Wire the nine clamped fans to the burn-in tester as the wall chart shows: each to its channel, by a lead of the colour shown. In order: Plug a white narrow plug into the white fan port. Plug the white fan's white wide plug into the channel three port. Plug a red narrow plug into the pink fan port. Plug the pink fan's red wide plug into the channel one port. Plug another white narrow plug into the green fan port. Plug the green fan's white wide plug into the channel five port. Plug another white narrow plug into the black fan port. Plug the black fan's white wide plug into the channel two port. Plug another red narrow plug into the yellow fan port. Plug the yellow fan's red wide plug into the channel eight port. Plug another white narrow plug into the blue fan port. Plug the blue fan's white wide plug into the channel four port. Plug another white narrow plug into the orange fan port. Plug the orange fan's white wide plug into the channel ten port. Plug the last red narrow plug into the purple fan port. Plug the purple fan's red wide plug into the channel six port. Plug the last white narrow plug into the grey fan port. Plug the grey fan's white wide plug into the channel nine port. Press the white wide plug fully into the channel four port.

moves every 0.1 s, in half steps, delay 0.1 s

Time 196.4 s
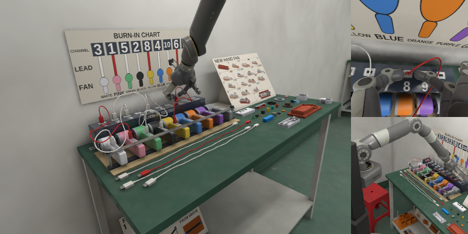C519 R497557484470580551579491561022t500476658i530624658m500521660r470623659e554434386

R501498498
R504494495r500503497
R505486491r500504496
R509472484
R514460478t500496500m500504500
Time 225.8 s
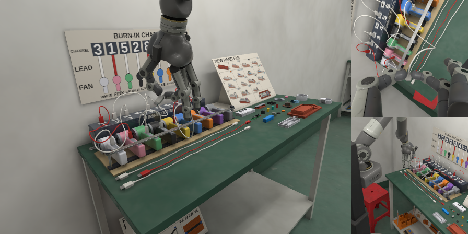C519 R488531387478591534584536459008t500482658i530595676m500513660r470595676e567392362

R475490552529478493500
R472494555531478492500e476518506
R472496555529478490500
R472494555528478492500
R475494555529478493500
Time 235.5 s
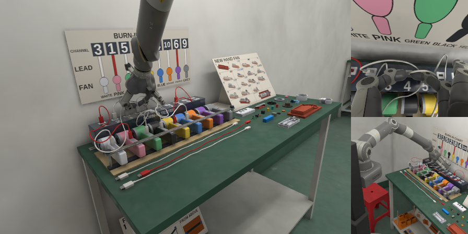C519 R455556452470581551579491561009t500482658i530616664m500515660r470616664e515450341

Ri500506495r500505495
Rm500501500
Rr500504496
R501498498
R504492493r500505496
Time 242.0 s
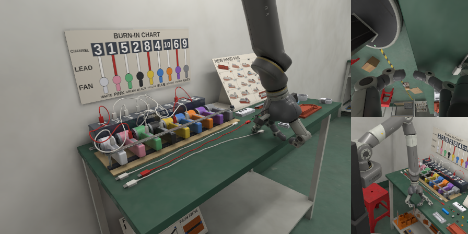C519 R589582399533594510467502594016t500479658i530625657m500519660r470624657e541425370

R491468514
R480466530502498501500i500500499
R468478547506496502500
R463492556506496502500
R460500563509496502500i500503497
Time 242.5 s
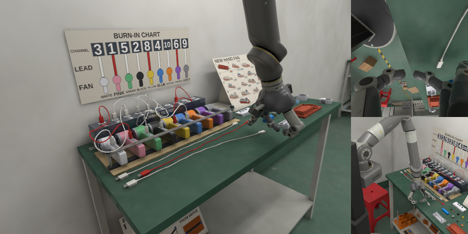C519 R584576406531594514465498594016t500479658i530621661m500519660r470624657e541419367

R461502561510494503500i500503497
R464502558510494503500i500503497
R469502552509496505500
R477502536506498502500i500503497
R489500519504498501500i500506494
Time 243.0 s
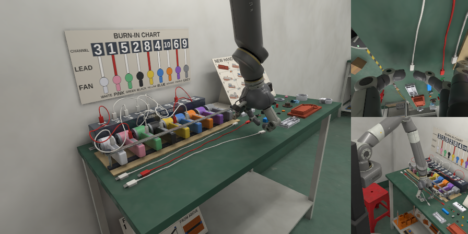C519 R574576422527594522461490592016t500479658i530618663m500519660r470624657e539422367

hold
hold
R500500500
hold
R500502500
R500506500500498500500
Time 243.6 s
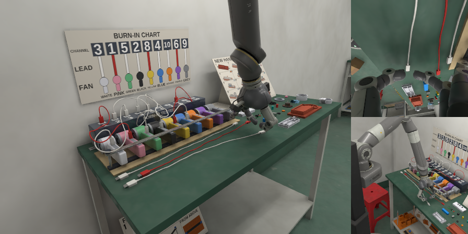C519 R573576424527593523461488591016t500479658i530619662m500519660r470624657e538423366

R502514501
R502524501500496500500
R500528500500494500500
R500524500
R500520500500498500500
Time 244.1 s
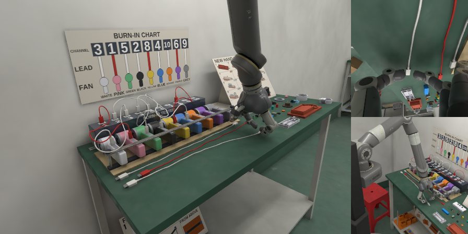C519 R574581424527593524458489590016t500479658i530619662m500519660r470624657e538427369

R502516501
R502510501
R499508502t500500501i500503497
R499508502i500504496
Rt500503501i500506495m500495500
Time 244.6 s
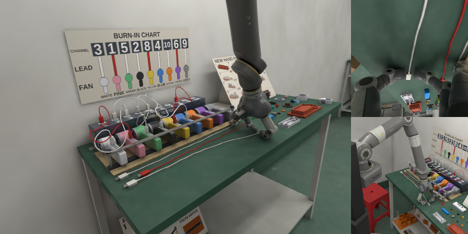C519 R574584424526593524457489590015t500480656i530619662m500519660r470624657e538430370

hold
Rm500495500
Rt500502502m500495500
Rt500502502m500495500
Rt500502502m500495500
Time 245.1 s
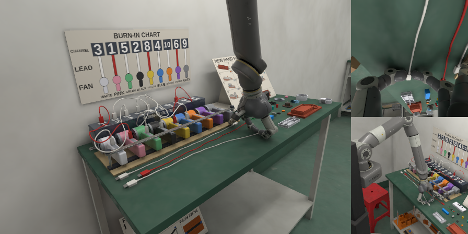C519 R574584424526593524457489590007t500483656i530625657m500513660r470624657e538430371

Rt500498501m500499499
Rt500499500i500498502m500496497r500497503
Rt500501499i500493506m500495496r500493506
Ri500490508m500495497
Rt500503501i500491507r500492506
R499502502i500492506m500495497r500492506
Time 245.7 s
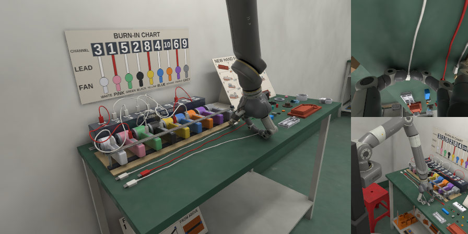C519 R574584424526593524457489590005t500482656i530620662m500511660r470619662e538430371

R499498502t500503500i500492506r500492506
R499492502i500492506m500494498r500492505
R500484500i500492505r500492505
R501478498t500503499i500492505m500495498r500492505
R501476498t500502499i500496503m500496498r500493504
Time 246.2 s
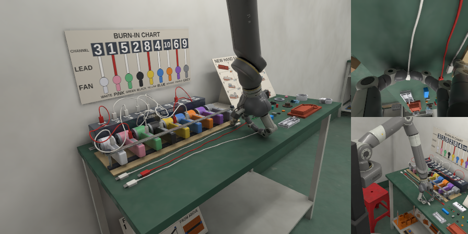C519 R573582424526593524457489590005t500482657i530610669m500511660r470607670e538428370

R499482502i500498501r500498501
R499490502i500502499r500503498
R500496500i500506496r500506496
Ri500504497r500506496
Ri500504497
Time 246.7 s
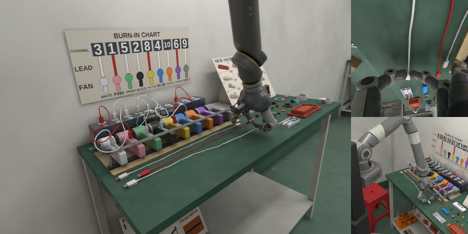C519 R574578424526593524457489590005t500482658i530609670m500511660r470605671e539424368

hold
R503496500t500504499i500499500m500494497
R507486498503502500500t500504498i500495503m500493496r500495503
R515470494506506500500i500493505r500492505
R522450490509510502500t500505498i500492505r500492505
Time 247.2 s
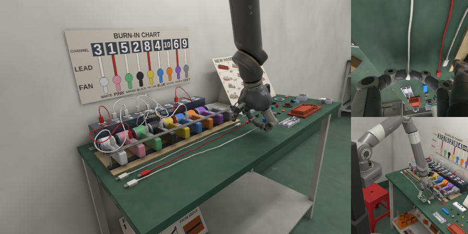C519 R574577424527593525458488590005t500482658i530609669m500510660r470608669e539423367

R533438486512512502500i500493504r500492504
R541434485513516500500i500497502m500492496r500494503
R548434483514520502500t500506497i500497501m500491495r500495502
R556436480515522504500t500507496i500497501m500489494
R563440478518524507500t500508495i500498501m500488493r500498501
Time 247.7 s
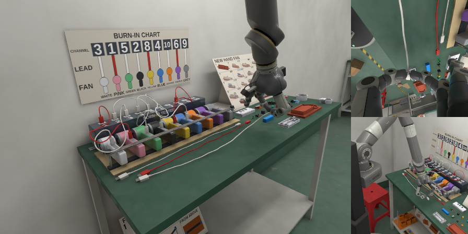C519 R584560420528590532470477593005t500482658i530602674m500510660r470597675e542409360

R568442476518528507500t500509495i500497501m500487493
R551450480518526510500t500510494i500496502m500486492
R518460494518520516500i500497501
R482472509516514521500i500497501r500499500
R448484519515510529500t500509495m500487493
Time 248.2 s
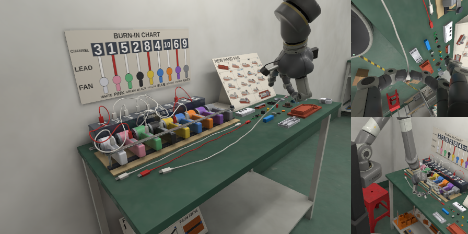C519 R597545416527587541495459591004t500482658i530596676m500510660r470595676e556394356

R426490526515506531500t500509494m500486492
R419490531517504533500t500509495m500488493
R418490532517502533500t500509494m500486492e562490529
R419490531516502534500t500510494e554498532
R419492531517502535500e541506532
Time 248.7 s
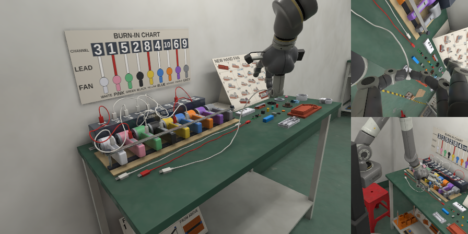C519 R578542423505585553515447584004t500482658i530594676m500510660r470594676e571388360

R415494530517502535500e528514535
R415494530517502535500
R417494530517502535500
R420496529516502534500
R424498528513504534500
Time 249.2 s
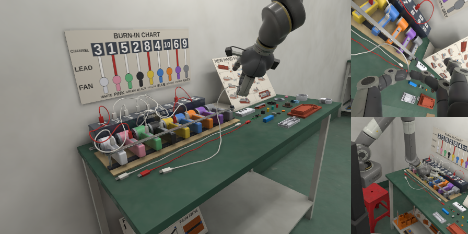C519 R555539432482573566536442574004t500483658i530594676m500510661r470594676e577392369

R429504529512504536500
R436510529510504535500
R444514529509504536500
R450520528505504538500
R457524526500504537500
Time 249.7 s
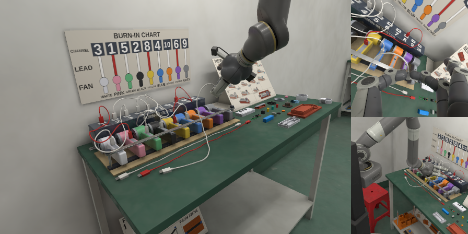C519 R536540440465557574557451566004t500483658i530594676m500510661r470594676e578403381

R464530527497504537500
R467532527497504537500
R470534527497504537500
R472536524496504536500
R476536522494504535500
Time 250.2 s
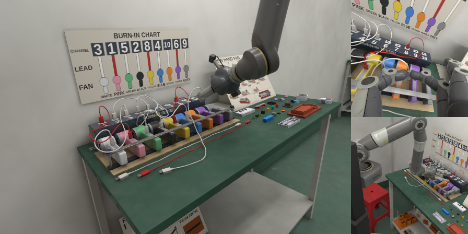C519 R525547448451544575574475563004t500483658i530594676m500510661r470594676e585421395

R479534519497502529500
R484534513497502519500
R489532507498500512500
R496528502t500509494m500487493
R501524498t500506496i500499500m500492496r500499501
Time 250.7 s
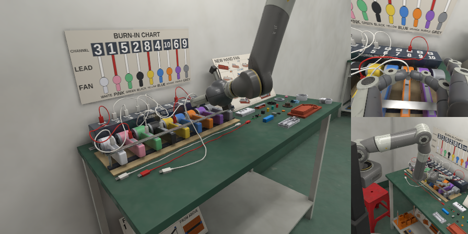C519 R520556452444535576579494561004t500483658i530594676m500510661r470594676e590438402

R500516500t500505497m500493497
R500508500m500493496
Ri500501500
Rr500501500
hold
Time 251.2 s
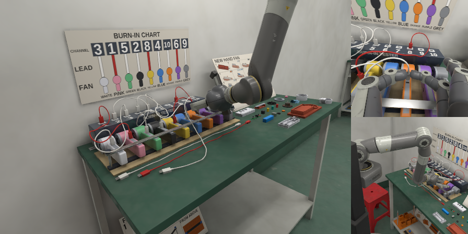C519 R520559452444534575579494561004t500483658i530594676m500511661r470594677e590442403

hold
R500502500
R500506500
R500510500
R500512500
R500512500
R500512500
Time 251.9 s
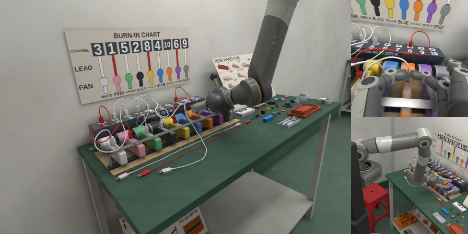C519 R520561452444534575579494561004t500483658i530594676m500511661r470595677e590444403

R500508500
R500506500
Rt500505497m500491495
Rt500506496m500490494
Rt500507496m500488493
